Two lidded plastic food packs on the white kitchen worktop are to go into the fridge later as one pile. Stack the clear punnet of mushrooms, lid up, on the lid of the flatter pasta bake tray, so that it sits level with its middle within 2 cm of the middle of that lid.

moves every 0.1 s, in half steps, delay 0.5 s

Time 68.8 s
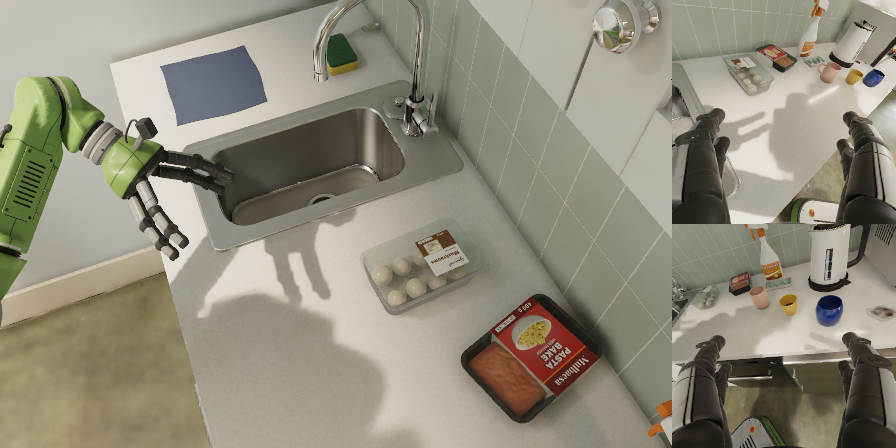C555 R453673207571555544539521410126t518426647i518574647m482574647r482426647e346663218 L443678384577552462469478407126t518574647i518426647m482426647r482574647e372665337

R498498499 L498498499
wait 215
Lt500501500i500499500m500499500r500501500
Lt500506497i500494497m500494497r500506497
Lt500515490i500484491m500484491r500516491
Lt500522484i500477485m500477485r500523485
Lt500521484i500478485m500478485r500522485
Li500485489m500485489r500515489
Lt500505495
hold
hold
L516498499501496502500
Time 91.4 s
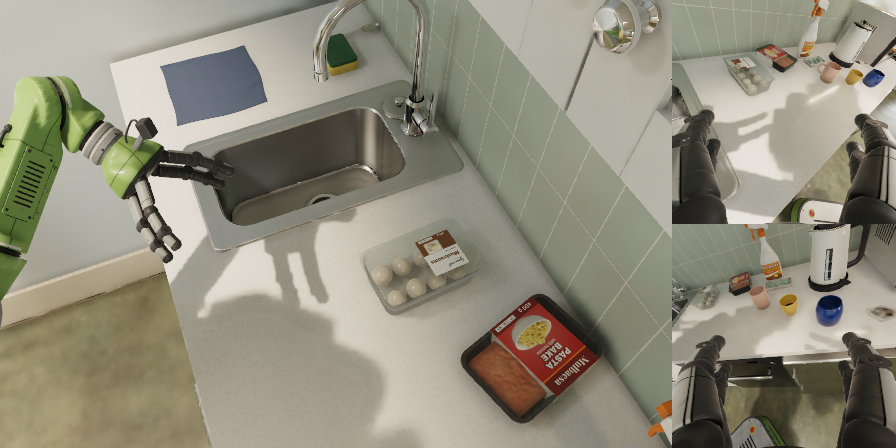C555 R453673207571555544539521410126t518426647i518574647m482574647r482426647e346663218 L443678384577552462469478407126t518588638i518412639m482412639r482588639e372665337

L539496497503492503500
L562494492504488505500
R498500501 L578490490507482509500
L590484487508476512500
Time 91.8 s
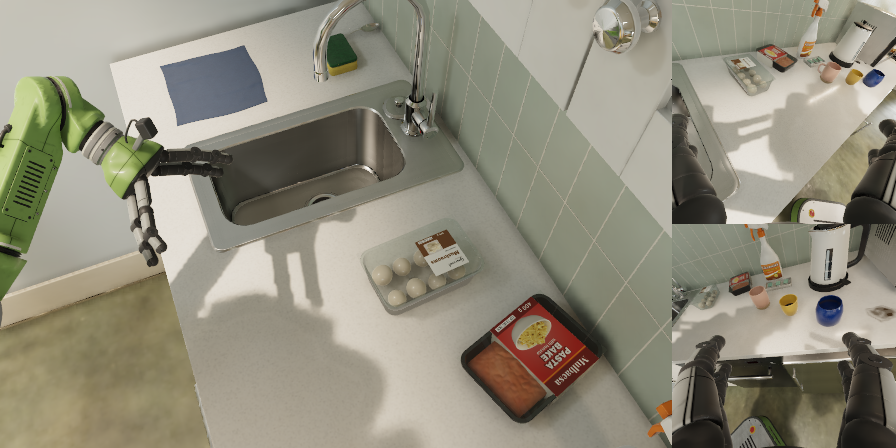C555 R453673207571555544539521410126t518426647i518574647m482574647r482426647e346663218 L443678384577552462469478407126t518601627i518398629m482398629r482602629e372665337

L594478487510470514500
L594476487510468514500
L592474486510466514500
L589472485510466514500
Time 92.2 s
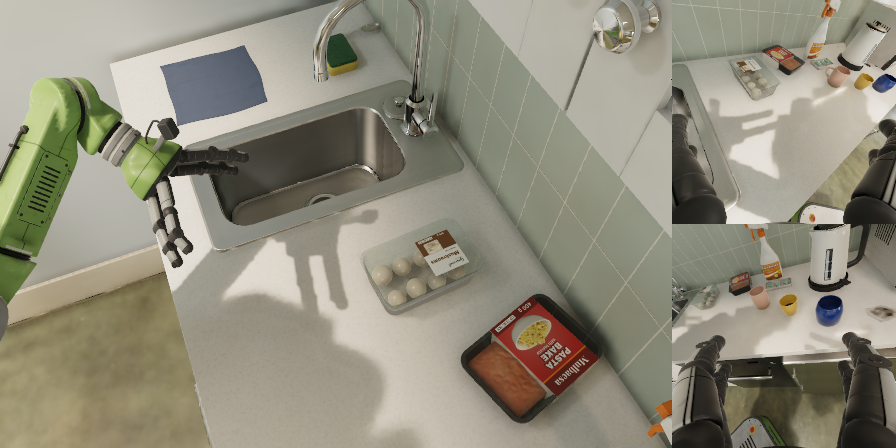C555 R453673207571555544539521410126t518426647i518574647m482574647r482426647e346663218 L453678384577555468476479405126t518601627i518398629m482398629r482602628e374666337

L590472487512466513500
L592474488512468513500
L594474487510468514500
L597476489510470514500e587466504
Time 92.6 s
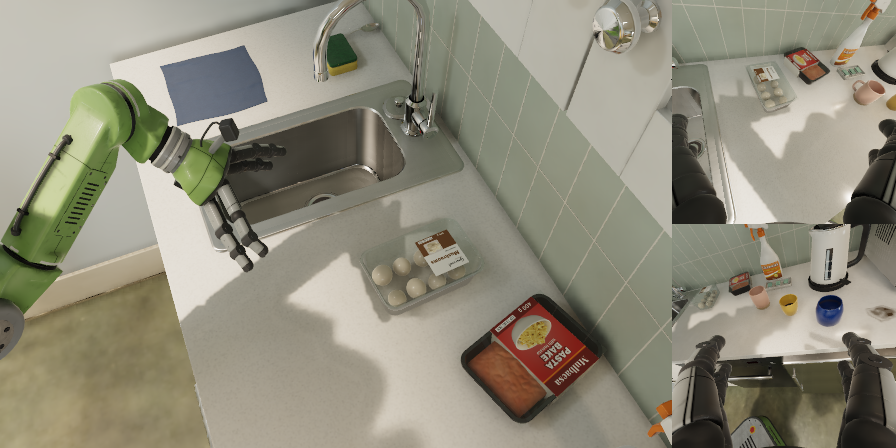C555 R453674207571555544539521410126t518426647i518574647m482574647r482426647e346664218 L471675382576564484494482402126t518601627i518398628m482398629r482602628e380665336

L597482489510472512500e590464501
L588490493507478509500e579466500
L574498495506484507500e568470499
L554506501505490503500
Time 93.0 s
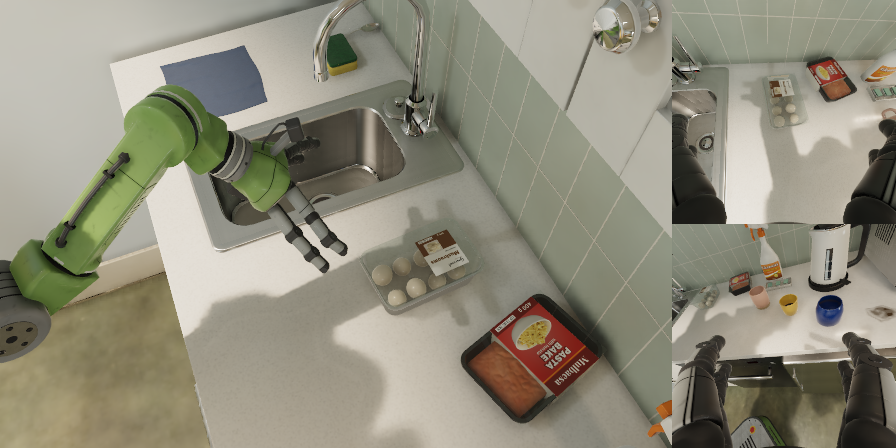C555 R453673207571555544539521410126t518426647i518574647m482574647r482426647e346664218 L490671380569572506518490402126t518601627i518398628m482398628r482602628e391661337

L538508502
L519504501
L504500499
hold
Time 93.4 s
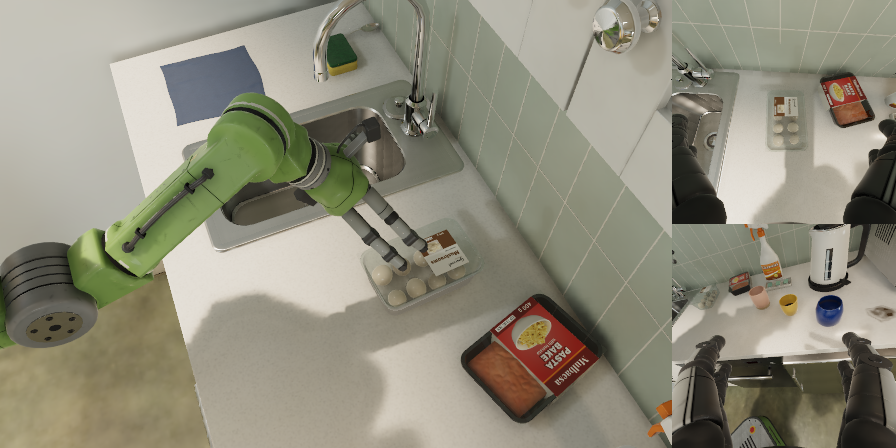C555 R453674207571555544539521410126t518426647i518574647m482574647r482426647e346664218 L512668379559578523538498408126t518601627i518398628m482398628r482602628e409654338

hold
hold
hold
hold
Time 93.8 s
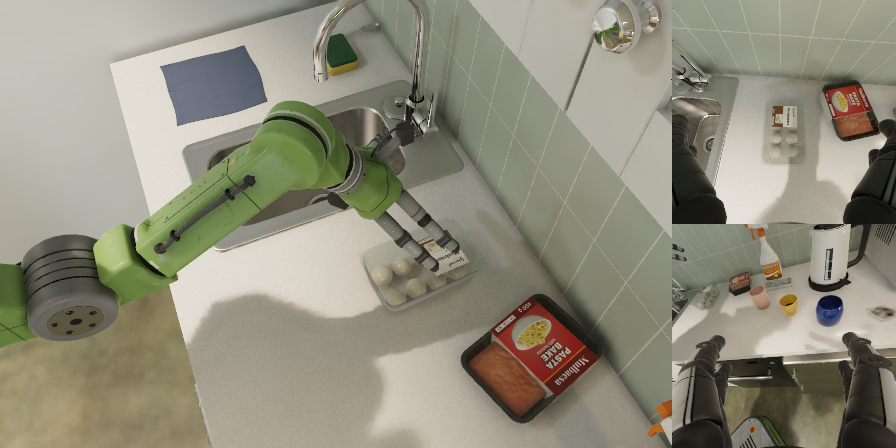C555 R453673207571555544539521410126t518426647i518574647m482574647r482426647e346664218 L519670380557578526541500409126t518601627i518398628m482398628r482602628e416650338

L496496499
hold
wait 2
Re500496500 L496498499e502500499
R498506499 L496506499e500506500
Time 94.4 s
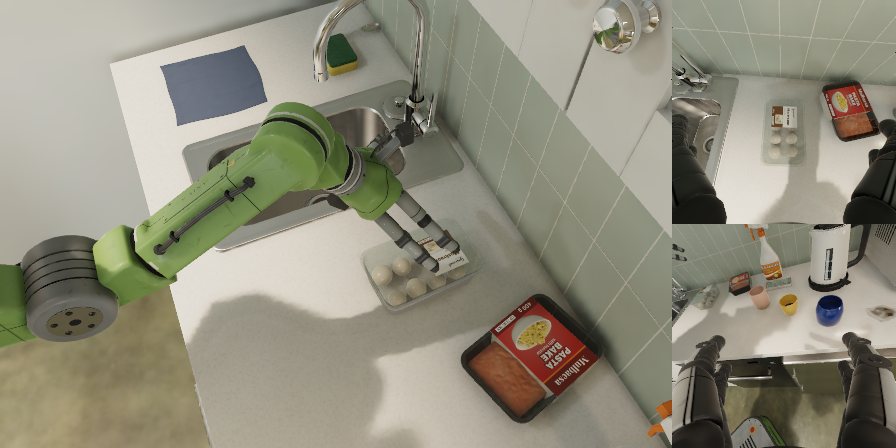C555 R453674207571555544539521410126t518426647i518574647m482574647r482426647e346664218 L519670380557578526541500409126t518601627i518398628m482398628r482602628e416651338

R498520499e500518500 L498518499e502520499
R496534499e502536499 L498532499e502534501
R496546499e502548499 L498542499e502546501
R498554499e500552500 L498552499e500552500
R498560499e500552500 L498558499e500554500
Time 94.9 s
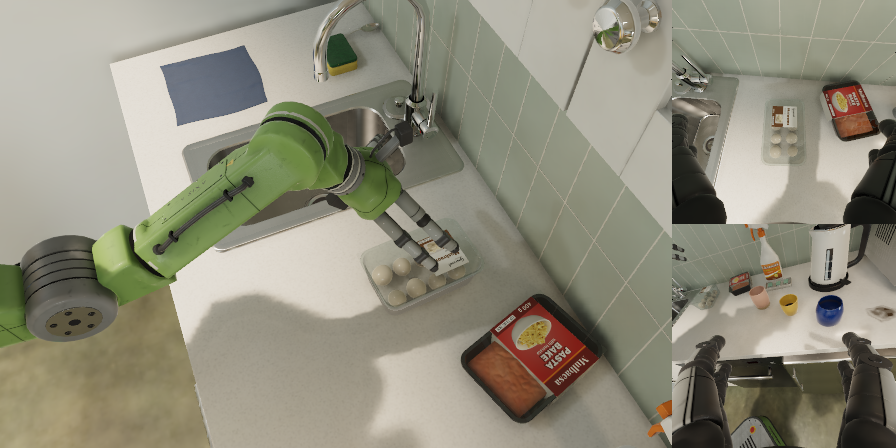C555 R453673207571555544539521410126t518426647i518574647m482574647r482426647e346664218 L519670380557578526541500409126t518601627i518398628m482398628r482602628e416651338

R498554499e500550500 L496554499e500550500
R496546499e502546499 L496546499e500546500
R496540499e502544499 L496540499e502544499
R498542499e502544499 L498540499e502544501
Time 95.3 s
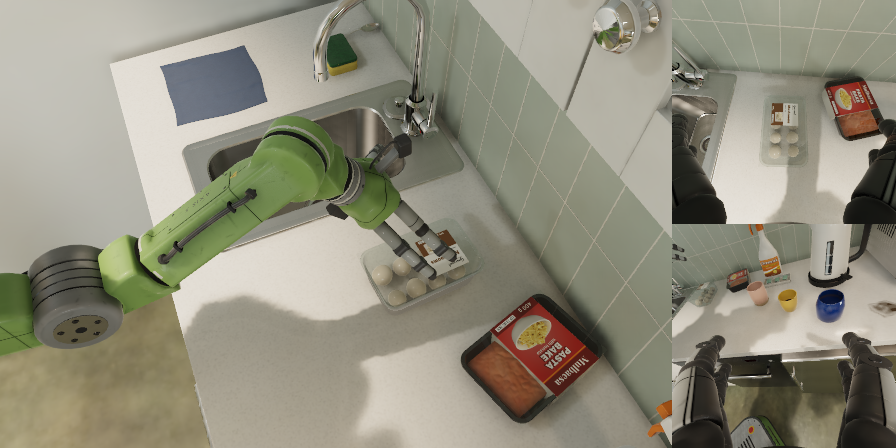C555 R453680207571555544539521410126t518426647i518574647m482574647r482426647e345670218 L519677380557578526541500409126t518601627i518398628m482398628r482602628e416657338

R498544499e502544499 L498542499e502544501
R498542499e502544499 L498542499e502542501
R498542499e502544499 L498540499e502542499
R498540499e502544499 L498540499e502542501
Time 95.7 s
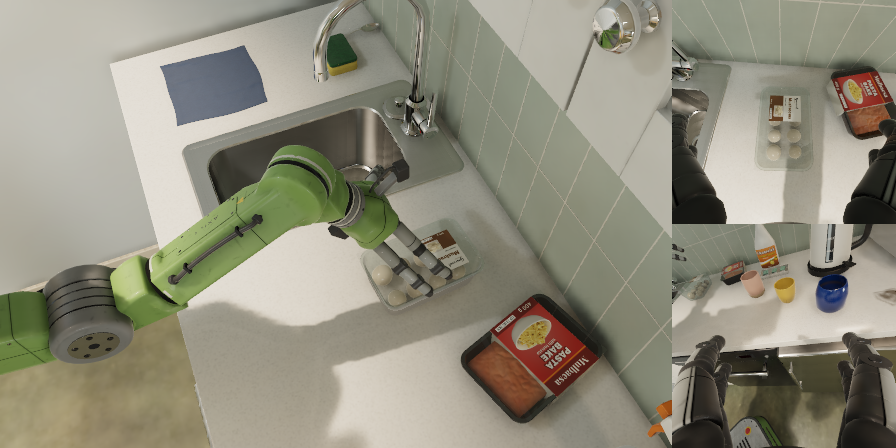C555 R453692207571555544539521410126t518426647i518574647m482574647r482426647e345681218 L519688380557578526541500409126t518601627i518398628m482398628r482602628e415668338

R498534499e504540499 L496532499e504540501
R498520499e503530497 L496520499e504530501
hold
hold
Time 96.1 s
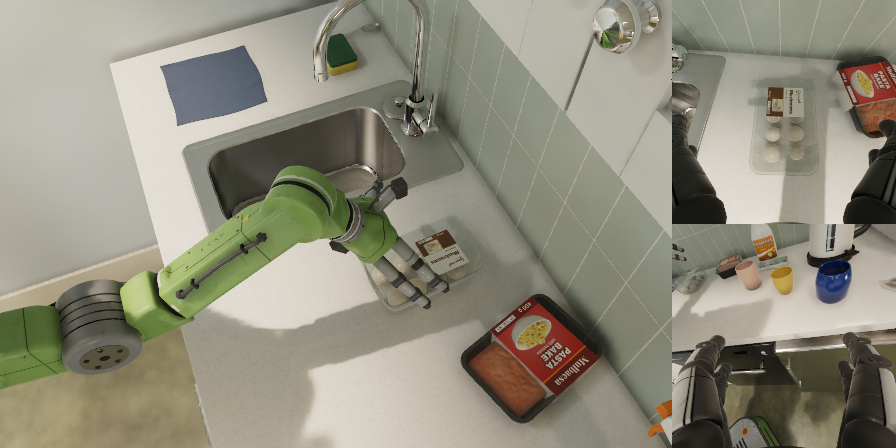C555 R453701207571555544539521410126t518426647i518574647m482574647r482426647e345690218 L519698380557578526541500409126t518601627i518398628m482398628r482602628e416677338

R496500501
hold
hold
hold
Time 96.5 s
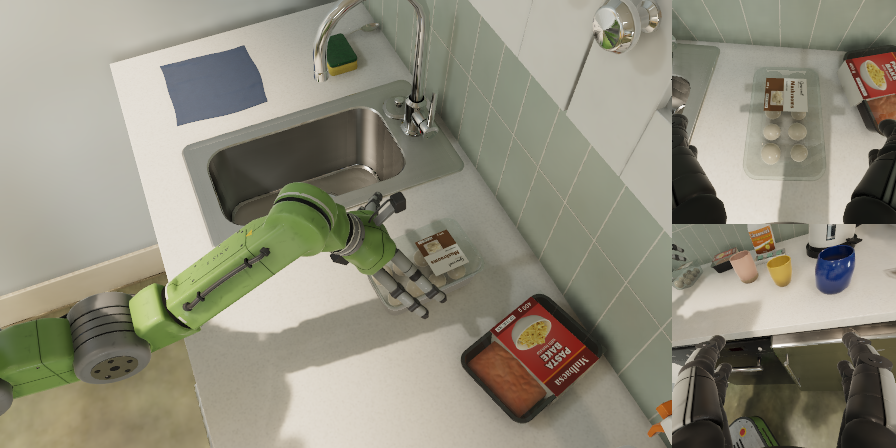C555 R453708207571555544539521410126t518426647i518574647m482574647r482426647e345698218 L519705380557578526541500409126t518601627i518398628m482398628r482602628e416686338

hold
hold
hold
hold
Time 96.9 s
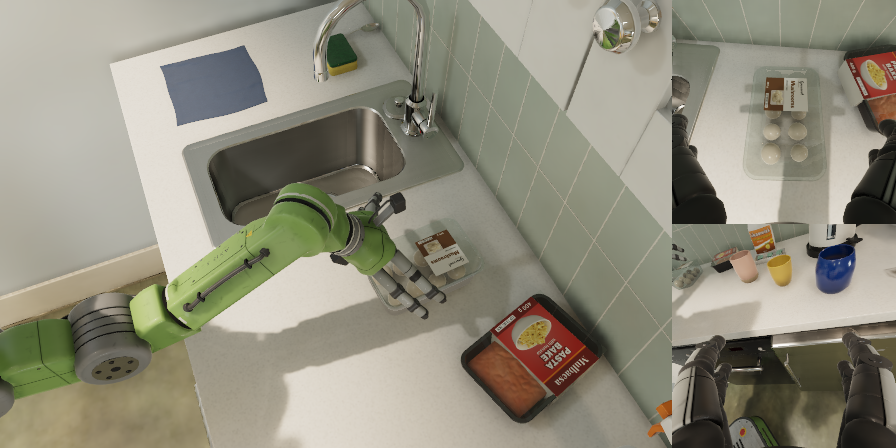C555 R453708207571555544539521410126t518426647i518574647m482574647r482426647e345698218 L519705380557578526541500409126t518601627i518398628m482398628r482602628e416686338

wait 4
L507514504t500496504i500505503m500505503r500495503
L517532508498502501500t500490509i500511507m500511507r500489507
L520546511t500488510i500513508m500513508r500487508
L519548509t500488509i500513508m500513508r500487508
L514542506t500494504i500506504m500506504r500494504
L509528504t500496503i500505504m500505504r500495504
L502514501t500499501i500503502m500503502r500497502
Lt500494503i500509505m500509505r500491505
